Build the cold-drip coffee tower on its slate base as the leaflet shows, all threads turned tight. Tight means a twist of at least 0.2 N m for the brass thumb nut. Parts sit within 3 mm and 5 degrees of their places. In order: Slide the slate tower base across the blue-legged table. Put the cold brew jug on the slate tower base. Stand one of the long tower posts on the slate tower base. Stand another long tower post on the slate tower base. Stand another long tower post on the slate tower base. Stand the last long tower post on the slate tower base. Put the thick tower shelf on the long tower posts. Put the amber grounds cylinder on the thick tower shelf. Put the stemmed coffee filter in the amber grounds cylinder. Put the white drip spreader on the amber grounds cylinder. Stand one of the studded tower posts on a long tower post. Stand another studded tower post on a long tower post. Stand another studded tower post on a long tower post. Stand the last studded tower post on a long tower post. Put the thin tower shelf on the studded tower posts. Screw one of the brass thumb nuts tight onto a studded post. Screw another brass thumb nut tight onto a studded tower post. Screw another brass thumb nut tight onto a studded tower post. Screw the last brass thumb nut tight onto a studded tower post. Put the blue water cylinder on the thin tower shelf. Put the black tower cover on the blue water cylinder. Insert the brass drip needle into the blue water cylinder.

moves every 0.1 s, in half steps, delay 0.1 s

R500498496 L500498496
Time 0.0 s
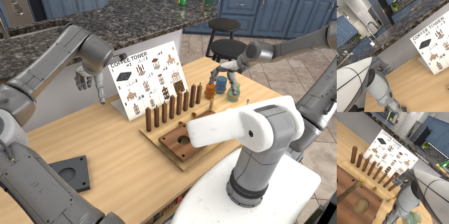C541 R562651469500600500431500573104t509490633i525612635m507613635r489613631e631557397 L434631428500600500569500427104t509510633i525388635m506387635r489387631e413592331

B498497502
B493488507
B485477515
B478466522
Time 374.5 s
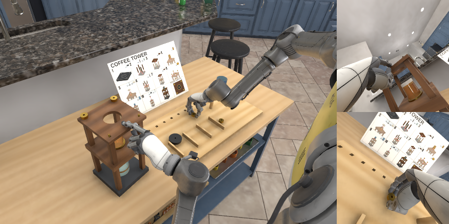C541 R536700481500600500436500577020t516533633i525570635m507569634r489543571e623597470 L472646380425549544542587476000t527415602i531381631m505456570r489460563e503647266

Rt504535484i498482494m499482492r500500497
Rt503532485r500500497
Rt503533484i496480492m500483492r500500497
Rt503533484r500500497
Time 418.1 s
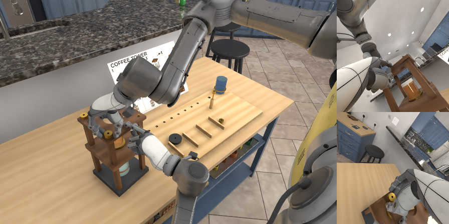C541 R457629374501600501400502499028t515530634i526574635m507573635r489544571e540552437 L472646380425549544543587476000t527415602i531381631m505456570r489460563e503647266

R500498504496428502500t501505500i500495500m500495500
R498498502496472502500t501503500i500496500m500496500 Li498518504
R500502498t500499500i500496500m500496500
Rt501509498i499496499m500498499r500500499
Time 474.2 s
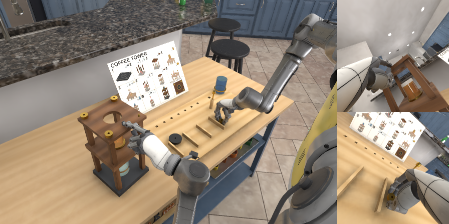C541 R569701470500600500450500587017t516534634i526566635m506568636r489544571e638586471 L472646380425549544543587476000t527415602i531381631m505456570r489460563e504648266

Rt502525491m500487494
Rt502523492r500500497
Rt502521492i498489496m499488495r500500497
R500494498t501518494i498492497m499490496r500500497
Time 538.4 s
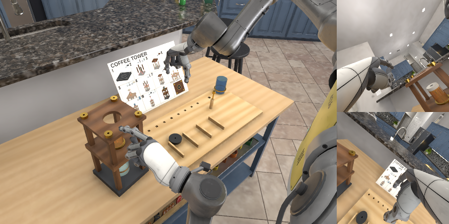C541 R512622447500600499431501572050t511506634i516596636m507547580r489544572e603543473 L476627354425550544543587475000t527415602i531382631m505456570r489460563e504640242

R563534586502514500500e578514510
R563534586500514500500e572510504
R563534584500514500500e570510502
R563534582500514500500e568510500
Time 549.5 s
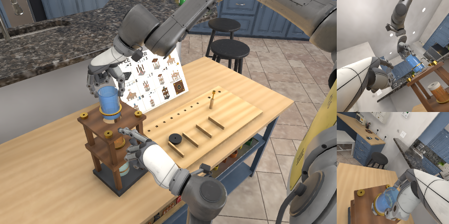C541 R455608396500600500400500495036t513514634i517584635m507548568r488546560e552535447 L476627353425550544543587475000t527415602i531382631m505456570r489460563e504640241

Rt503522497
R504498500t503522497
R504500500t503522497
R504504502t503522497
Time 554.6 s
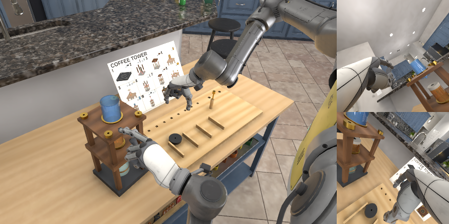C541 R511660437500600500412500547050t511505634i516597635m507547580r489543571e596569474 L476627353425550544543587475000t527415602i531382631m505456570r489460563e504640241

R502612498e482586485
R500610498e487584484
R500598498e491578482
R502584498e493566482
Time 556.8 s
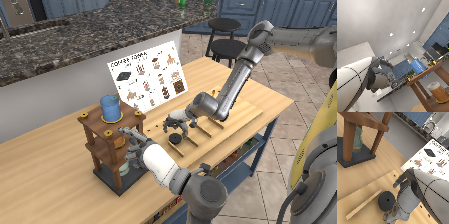C541 R510694437500600500412500547050t511505634i516597635m507547580r489543571e593594468 L476627353425550544543587475000t527415602i531382631m505456570r489460563e504639241

R502534500t501504500i500494500
R502526500i500494500
R502514498t501504500i500494500
Rt501504500i500494500
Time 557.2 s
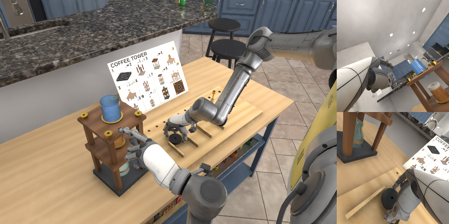C541 R510700437500600500412500547043t512509634i516590635m507547580r489543571e593599466 L476627353425550544543587475000t527415602i531382631m505456570r489460563e504640241

Rt501504500i500495500
Ri500495500
Rt500503500i500495500
Rt500501500i500498500
Rt500508500i501492500m500500498r500501498
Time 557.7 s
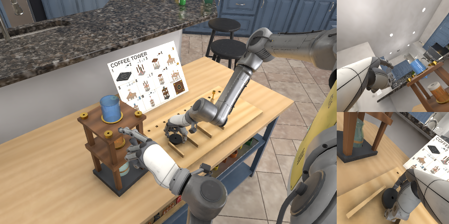C541 R510700437500600500412500547037t512512634i516584635m507547580r489543571e593599466 L476627353425550544543587475000t527415602i531382631m505456570r489460563e504640241

Rt501515499i502486498m500500496r500500497
Rt501517498i502484497r500500497
Rt501518498i501483497m500500497r500500497
R502494498t501518498m500500497r500500497
R502474498t501518498i501483497m500500497r500500497e494478508
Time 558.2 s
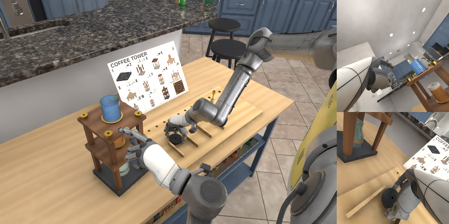C541 R511700437500600500412500547035t512513634i516583635m507547575r489544567e593599466 L476627353425550544543587475000t527415602i531382631m505456570r489460563e504640241

R500450500t501518498m500500497r500501497e494460514
R500428500t501518498m500500497r500501497e497444518
R502412500t501518498m500500497r500501497
R502406498t501518498m500500497
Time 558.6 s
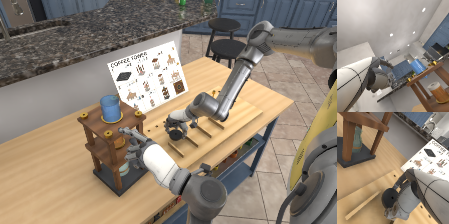C541 R510689437499600500412500547035t512513634i516583635m507547571r489545563e594588470 L476627353425550544543587475000t527415602i531382631m505456570r489460563e504640241

R502406498t501518498m500501498r500501498
R500406498t501518497m500501498e502426514
R500406500t501518497m500501499r500502499
R498406498t501518498
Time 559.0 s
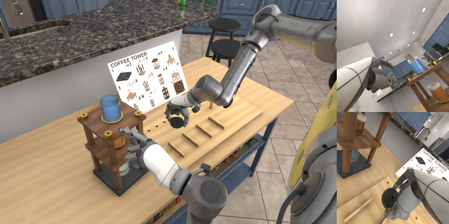C541 R511669437499600500412499547035t513514634i516583635m507548568r489546561e596574473 L476627353425550544543587475000t527415602i531382631m505456570r489460563e504640241

R498406496t501518498
R490408490t501518498e494432502
R481410483t501518498e480434495
R463412471500492498500t501518498e470436493
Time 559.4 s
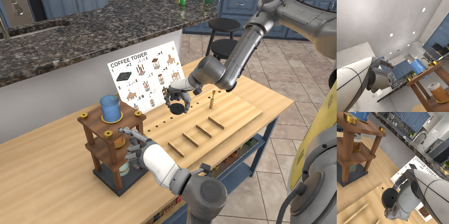C541 R508648436499600500412500547036t513513634i516583635m507548568r489547560e595561474 L476627353425550544543587475000t527415602i531382631m505456570r489460563e504640241

R449414460500482498500t501518498e460440487
R440420452500478498500t501518498e449442480
R434424448500478500500t501518498e441444474
R432426446500480500500t501518498e437448470
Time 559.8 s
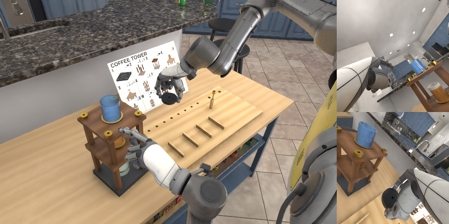C541 R498633428500600500407501536036t513513634i516583635m507548568r489547560e586548470 L476627353425550544543587475000t527415602i531382631m505456570r489460563e504640241

R432428446500480500500t501518498e441448468
R432428446500480502500t501518498e441454464
R430428446500480502500t501518498e443452460
R430426446500480502500t500518498
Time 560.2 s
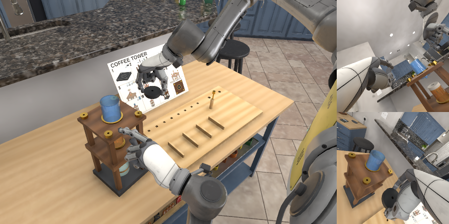C541 R483618417500600500402500522036t513513634i516583635m507548568r489547560e573537462 L476627353425550543543587475000t527415602i531382631m505456570r489460563e504640241

R432428446500480502500t500518498
R434428446500480500500t500518498
R432432446500480500500t500518498
R432446446500480502500t500518498e446474448
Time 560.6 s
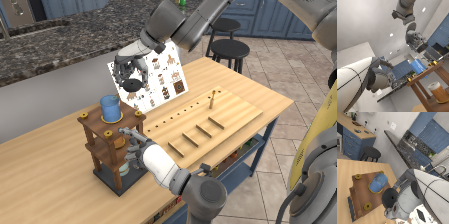C541 R467604405501600500400501507036t513513634i516583635m507548568r489547560e562528452 L476627353425550543543587475000t527415602i531382631m505456570r489460563e504640241

R438474450500480502500t500518498e445492452
R455516465500486502500t500518498e455518469
R479552483t500518498
R494558498t500518498
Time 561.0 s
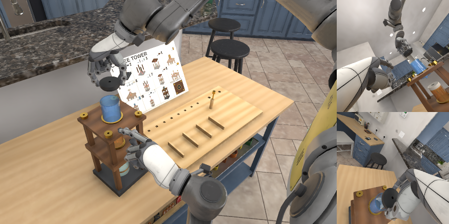C541 R455602396501600500400501495036t513513634i516583635m507548568r489547560e553530445 L476627353425550544543587475000t527415602i531382631m505456570r489460563e504640241

R504544502t500518498
R506522500t500518498
R506506498t500518498
Rt500518498
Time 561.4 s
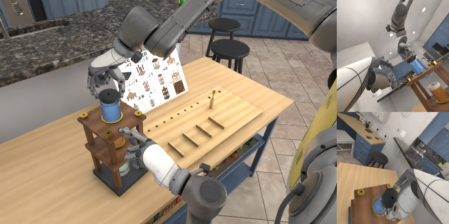C541 R455610396500600500400500496036t513513634i516583635m507548568r489547560e552535446 L476627353425550544543587475000t527415602i531382631m505456570r489460563e504640241

Rt500518498
Rt500518498
Rt500518498
R504498504t500518498
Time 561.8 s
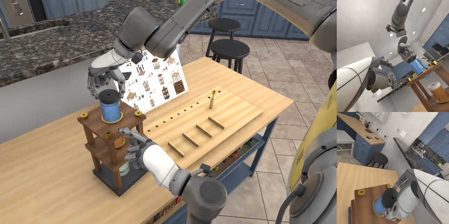C541 R455610396500600500400500496036t513513634i516583635m507548568r489547560e552535446 L476627353425550544543587475000t527415602i531382631m505456570r489460563e504640241

R506498504t500518498
Rt500518498
Rt500518498
Rt500518498
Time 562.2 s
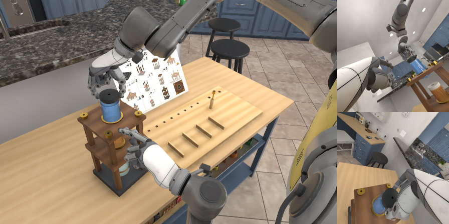C541 R455610396500600500400500496036t513513634i516583635m507548568r489547560e552535446 L476627353425550544543587475000t527415602i531382631m505456570r489460563e504640241

Rt500518498
Rt500518498
Rt500518498
Rt500518498
Rt500518498i502483497
Rt500518498
Rt500518498
Rt500518498
Rt500518498
Rt500518498
R504498498t500518498
Rt500518498
Rt500518498
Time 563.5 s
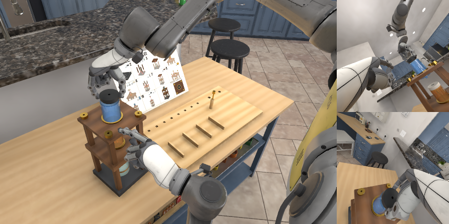C541 R455610396500600500400500496036t513513634i516583635m507548568r489547560e552535446 L476627353425550544543587475000t527415602i531382631m505456570r489460563e504640241

Rt500518498
Rt500518498
Rt500518498
R502502500t500518498
R500508500502500502500t500518498
R500510500t500518498
R500508500t500518498
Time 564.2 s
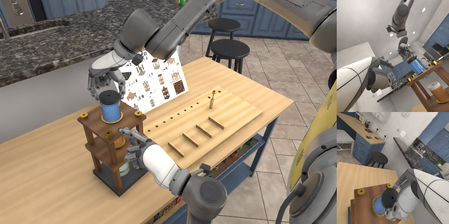C541 R455612396500600501400500496036t513513634i517583635m507548568r489547560e551536446 L476627353425550544543587475000t527415602i531382631m505456570r489460563e504640241

R502508500t500518498
R504510500t500518498
R504510500t500518498
Rt500518498
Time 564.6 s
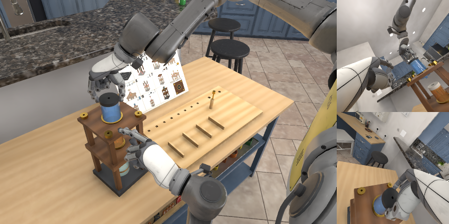C541 R454614396499600501400499496036t513513634i516583635m507548568r489547560e551538446 L476627353425550544543587475000t527415602i531382631m505456570r489460563e504640241

Rt500518498
Rt500518498
Rt500518498
Rt500514499i501487498
R504500502t500505500i500496500
R504496502t500499500i500501500
hold
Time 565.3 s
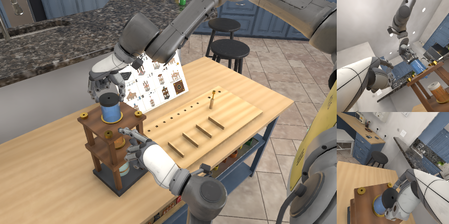C541 R455613396500600501400500496038t512512634i516585635m507548568r489547560e551538446 L476627353425550544543587475000t527415602i531382631m505456570r489460563e504640241

Rt500499500
R504496500i500501500
R504492500t499497500i500503500
R504474500t499494500i500509500m500499504r500499503e502482496
R506452502i500509500m500499507r500497507e506462492
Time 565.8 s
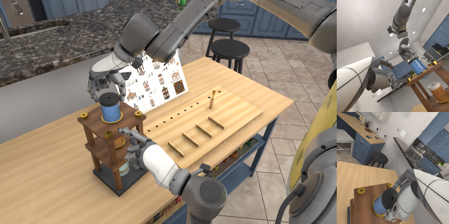C541 R455612396500600501400500496041t512510634i516587635m507548568r489547560e552536446 L476627353425550544543587475000t527415602i531382631m505456570r489460563e504640241

R514432508t500498500m500498508r500497507
R523428517t500502500i500497500m500500508r500498508
R537448533500508500500t501506500i500492500
R549478544500516500500t501508500i500489500
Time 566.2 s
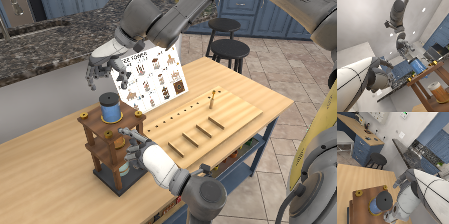C541 R457599399499600501400499496046t511507634i516592635m507547578r489543570e558527448 L476627353425550544543587475000t527415602i531382631m505456570r489460563e504640241

R560510558498522500500t502510500i500489500m500500501e549502538
R568530566498524498500t502510500i500489500e555512544
R574538570500524498500t501509500i500495500e559518546
R576540570500522500500t501507500i500495500e561526546
